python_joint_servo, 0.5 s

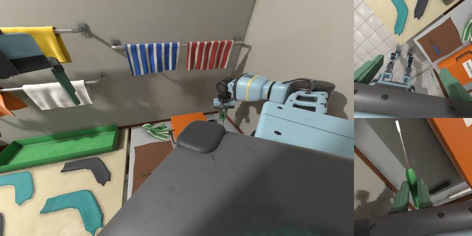R joints 103 107 -102 90 83 -83 -130, 209 -711 941, -15 -9 -98, 90 41 -17, 16. L joints 128 -3 -73 67 -74 112 -104, 427 -61 1278, 0 0 -100, 0 -100 0, 110. Torso joints 484. Base. Head -54 40. Camera 106 -69 1416, 45 -62 -64, -81 -58 0
right.servo_j([1.800, 1.862, -1.782, 1.578, 1.450, -1.442, -2.264])
right.gripper.move(0.016)
left.servo_j([2.237, -0.054, -1.276, 1.162, -1.290, 1.961, -1.809])
left.gripper.move(0.110)
torso.move(0.484)
base.move(0.000, 0.000, 0.000)
head.move(-0.948, 0.700)

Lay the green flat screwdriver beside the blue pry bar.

right.servo_j([1.772, 1.779, -1.743, 1.813, 1.482, -1.456, -1.693])
right.gripper.move(0.000)
